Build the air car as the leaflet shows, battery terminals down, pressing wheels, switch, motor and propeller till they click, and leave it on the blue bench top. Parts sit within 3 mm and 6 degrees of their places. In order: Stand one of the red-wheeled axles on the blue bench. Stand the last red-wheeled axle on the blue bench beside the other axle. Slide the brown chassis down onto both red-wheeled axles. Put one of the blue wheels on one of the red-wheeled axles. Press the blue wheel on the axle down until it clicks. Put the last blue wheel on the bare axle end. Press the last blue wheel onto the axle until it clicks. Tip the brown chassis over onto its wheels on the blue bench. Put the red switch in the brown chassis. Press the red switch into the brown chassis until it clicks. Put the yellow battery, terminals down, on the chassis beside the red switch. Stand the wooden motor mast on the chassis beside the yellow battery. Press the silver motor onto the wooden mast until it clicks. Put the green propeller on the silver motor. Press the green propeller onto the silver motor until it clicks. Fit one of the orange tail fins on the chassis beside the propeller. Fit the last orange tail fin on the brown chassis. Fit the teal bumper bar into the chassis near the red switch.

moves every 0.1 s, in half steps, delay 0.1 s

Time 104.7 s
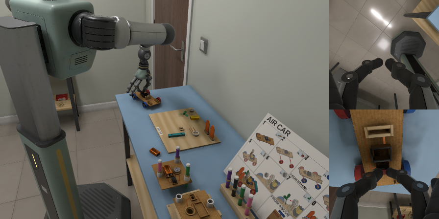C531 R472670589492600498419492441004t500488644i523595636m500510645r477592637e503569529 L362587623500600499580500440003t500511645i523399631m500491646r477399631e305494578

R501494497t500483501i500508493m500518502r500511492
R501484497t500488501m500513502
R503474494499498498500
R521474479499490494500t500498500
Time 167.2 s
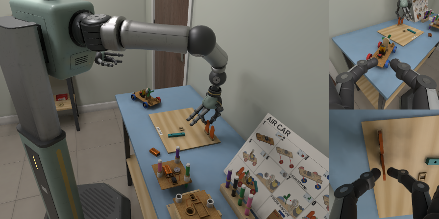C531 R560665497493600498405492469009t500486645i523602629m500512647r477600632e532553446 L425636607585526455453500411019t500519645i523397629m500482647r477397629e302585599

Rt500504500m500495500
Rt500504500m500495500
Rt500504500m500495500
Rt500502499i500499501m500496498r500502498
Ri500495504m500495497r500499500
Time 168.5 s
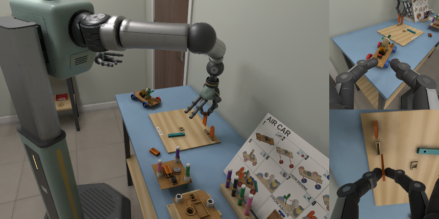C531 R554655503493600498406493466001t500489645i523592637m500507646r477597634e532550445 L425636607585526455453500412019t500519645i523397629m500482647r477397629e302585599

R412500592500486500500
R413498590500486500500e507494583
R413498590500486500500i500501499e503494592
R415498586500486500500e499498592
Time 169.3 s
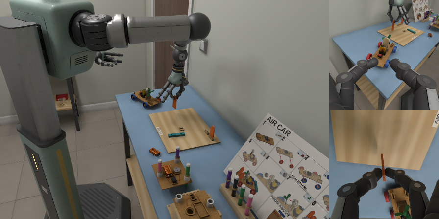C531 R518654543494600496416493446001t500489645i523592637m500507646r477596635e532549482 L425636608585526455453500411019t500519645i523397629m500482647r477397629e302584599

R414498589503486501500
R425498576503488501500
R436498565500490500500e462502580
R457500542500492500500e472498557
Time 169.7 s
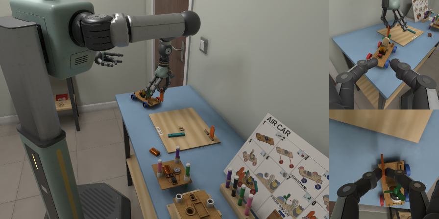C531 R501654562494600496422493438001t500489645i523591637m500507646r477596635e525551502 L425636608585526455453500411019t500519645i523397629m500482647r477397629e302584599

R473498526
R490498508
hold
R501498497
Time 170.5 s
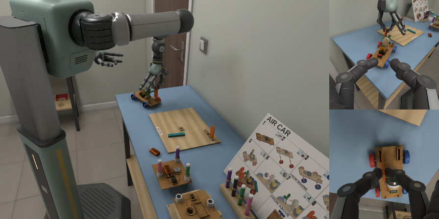C531 R494655569495600495424493435001t500489645i523591637m500507646r477596635e521551511 L425636608585526455453500411019t500519645i523397629m500482647r477397629e302584599

R504498495
hold
hold
hold
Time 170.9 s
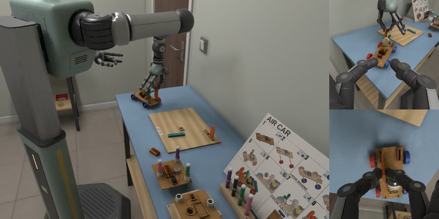C531 R495654569495600495424493435001t500489645i523591637m500507646r477596635e521551510 L425636608585526455453500411019t500519645i523397629m500482647r477397629e302584599

R503506496502498499500
R506514494
R503516494
R503514496
R501514497
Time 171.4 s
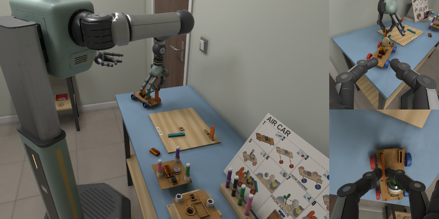C531 R495657568495600496425493435001t500489645i523591637m500507646r477596635e521552510 L425636608585526455453500411019t500519645i523397629m500482647r477397629e302584599

R501516497
hold
hold
hold
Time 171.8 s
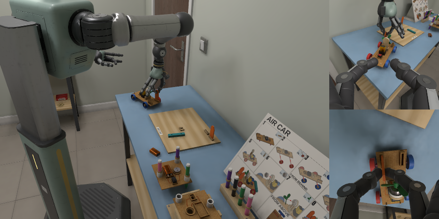C531 R496660568495600496424493435001t500489645i523591637m500507646r477596635e521554510 L425636608585526455453500411019t500519645i523397629m500482647r477397629e302584599

hold
hold
Ri500499501m500497499
hold
hold
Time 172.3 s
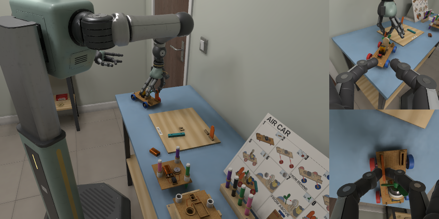C531 R495660568495600496425493435001t500489645i523591638m500508646r477596635e521554510 L425636608585526455453500411019t500519645i523397629m500482647r477397629e302584599

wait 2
Rt500503499m500496499
R500500496t500501499m500498499
R500502496t500499500m500500499
R499502498m500501500
Rt500499500
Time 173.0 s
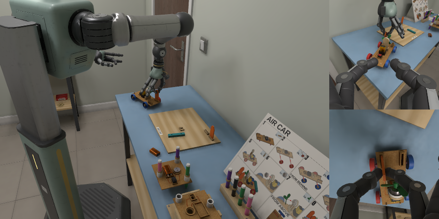C531 R495660568495600496424493435002t500489645i523590638m500508647r477596635e521554510 L425636608585526455453500411019t500519645i523397629m500482647r477397629e302584599

Rt500499500m500501500
R500496496t500498500m500502500
R500486496t500495500i500502499m500505500r500501499
R504474495t500496500i500507495m500505500r500503497
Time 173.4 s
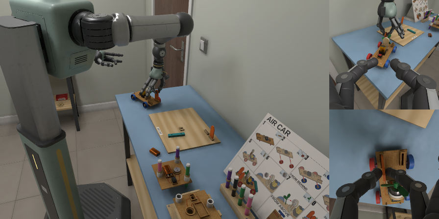C531 R495660568495600496425493435005t500487645i523590638m500510647r477596635e521554510 L425636608585526455453500411019t500519645i523397629m500482647r477397629e302584599

R512460484500502500500i500509494m500504500r500505496
R525456468500504500500i500508494r500504497
R548470442500508500500i500506495r500504497
R566492417500510500500r500504496
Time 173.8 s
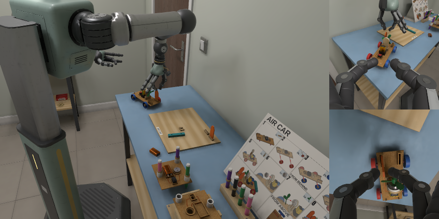C531 R498653565495600496424494436013t500484645i523599632m500514647r477598633e524550506 L425636608585526455453500412019t500519645i523397629m500482647r477397629e302584599

R580502405500512500500e536496404
R580502405500512500500i500503497r500504496e529492404
R579502404498512501500r500502498e524496402
R577502404498512501500e517500403
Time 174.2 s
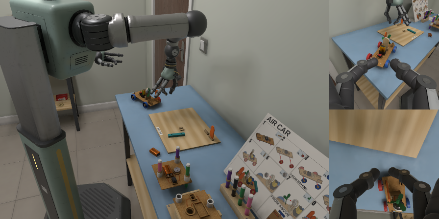C531 R513652547495600497418494442014t500484645i523600632m500515647r477598633e531548485 L425636607585526455453500411019t500519645i523397629m500482647r477397629e302585599

R577502404500512500500e509504406
R577502407500512500500e504504409
R580502405499514498500r500502498e501502410
R578502406499514498500
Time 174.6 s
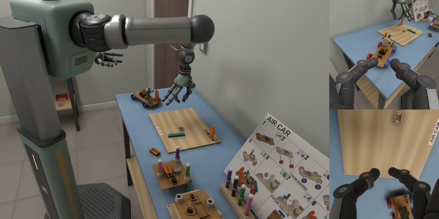C531 R532653524494600497413493451014t500484645i523600631m500515647r477597634e533549458 L425636607585526455453500411019t500519645i523397629m500482647r477397629e302585599

R578502406500512500500
R579504404498512501500
R577500407499512498500
R576500410499512498500
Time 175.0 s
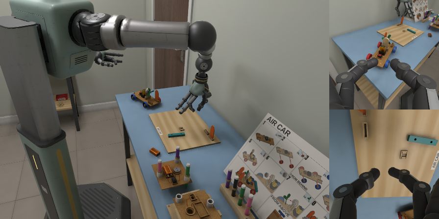C531 R547654506493600498409493459014t500484645i523600631m500515647r477595635e532550445 L425636607585526455453500412019t500519645i523397629m500482647r477397629e302584599

R568500417499510498500
R553500431499508498500
R537500452499506498500
R523500471500504500500
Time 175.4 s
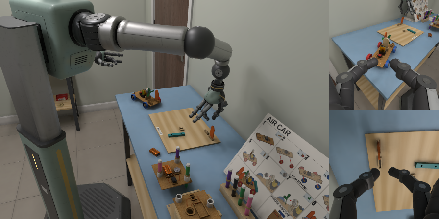C531 R561654488493600498406493466014t500484645i523600631m500515647r477595635e529552435 L425636607585526455453500411019t500519645i523397629m500482647r477397629e302584599

R509498488
hold
hold
hold
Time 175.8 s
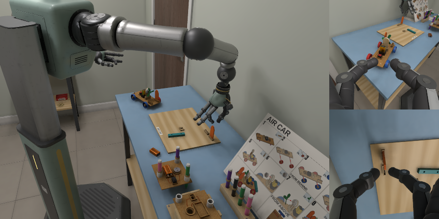C531 R565654485493600498406493468014t500484645i523600631m500515647r477595635e528552434 L425636607585526455453500411019t500519645i523397629m500482647r477397629e302584599

hold
hold
R497498502
R495498503
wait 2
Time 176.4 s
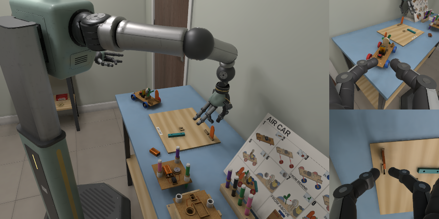C531 R564654485493600498406493467014t500484645i523600631m500515647r477595635e528552434 L425636607585526455453500411019t500519645i523397629m500482647r477397629e302584599

hold
R495510498500502500500t500499500m500501500
R493522499
R493532499
R496538500
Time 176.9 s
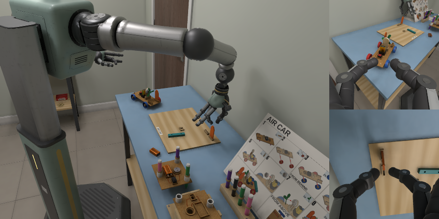C531 R564657485493600498405493468015t500483645i523600631m500515647r477595635e529553435 L425636607585526455453500411019t500519645i523397629m500482647r477397629e302584599

R497536499
R497526499
R497512499
hold
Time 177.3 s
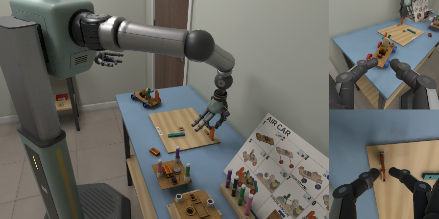C531 R564664485493600498405493468016t500483645i523600631m500516647r477595635e529555437 L425636607585526455453500411019t500519645i523397629m500482647r477397629e302584599

R499498498
hold
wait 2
Rt500503500i500503498m500496500r500507494
R499496498500498500500t500505500m500495500
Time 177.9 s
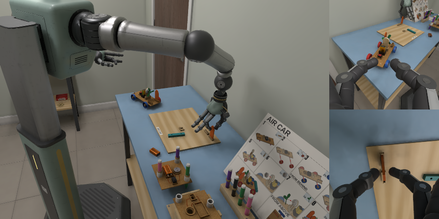C531 R564665485493600498405493468015t500483645i523600631m500516647r477595635e529555437 L425636607585526455453500411019t500519645i523397629m500482647r477397629e302584599

Rm500495500
Rt500505500m500494500
Rt500505500m500495500
Rt500505500m500494500
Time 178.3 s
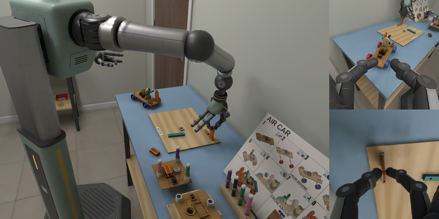C531 R564665485493600498406493468004t500488645i523602629m500509647r477600632e529555437 L425636607585526455453500411019t500519645i523397629m500482647r477397629e302584599

Rt500501500m500498499
Rt500502499i500498502m500494497r500501499
Ri500494505r500499501
R497496499t500504498m500493497r500498502
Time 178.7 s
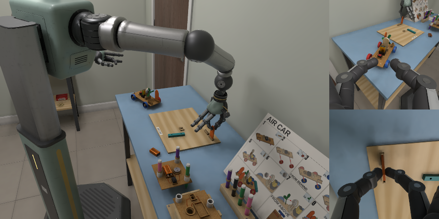C531 R564665485493600498406493468001t500489645i523602630m500508647r477600632e529555437 L425636607585526455453500411019t500519645i523397629m500482647r477397629e302584599

R497486499i500494505m500494498r500498502
R495476503i500494504
R476474518500498500500
R456476540500494500500
